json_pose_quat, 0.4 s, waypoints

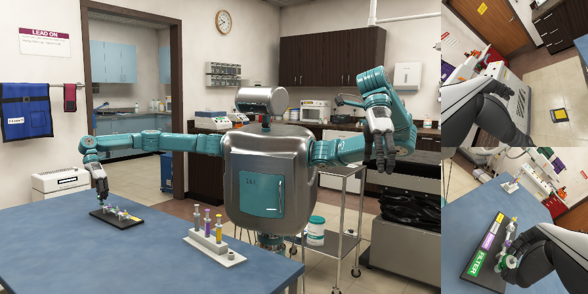R 470 -573 83, 0 0 -100, 46 89 0, 25, tips 15 27 124, 24 67 125, 6 67 125. L 547 429 336, 0 0 -100, -94 -35 0, 96, tips 15 12 123, 21 -106 124, 4 -106 125. Base. Camera 1430 448 508, -88 -44 -17, -45 90 0
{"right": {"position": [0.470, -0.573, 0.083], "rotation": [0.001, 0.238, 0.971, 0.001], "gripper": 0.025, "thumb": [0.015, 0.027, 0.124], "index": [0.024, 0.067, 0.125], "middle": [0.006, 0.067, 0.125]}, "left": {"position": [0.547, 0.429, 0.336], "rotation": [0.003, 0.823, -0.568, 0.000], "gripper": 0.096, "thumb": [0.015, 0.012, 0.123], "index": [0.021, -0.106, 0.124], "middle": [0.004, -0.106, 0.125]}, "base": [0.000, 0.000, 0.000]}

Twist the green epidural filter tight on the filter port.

{"right": {"position": [0.469, -0.573, 0.082], "rotation": [0.000, 0.504, 0.864, 0.000], "gripper": 0.010, "thumb": [0.016, 0.036, 0.121], "index": [0.023, 0.060, 0.123], "middle": [0.006, 0.061, 0.123]}}
